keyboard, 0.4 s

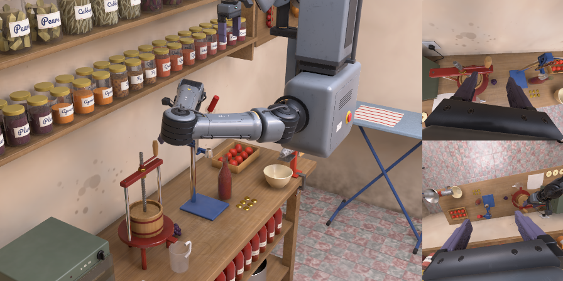R 69 502 1912, 0 100 0, -52 0 -85, 94. L -162 857 1770, -42 79 45, 73 -1 69, 64. Base. Camera 2267, 0 44 90, 100 0 0

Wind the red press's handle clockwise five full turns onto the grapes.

L> d28 r18 s17 i2 e4 j3
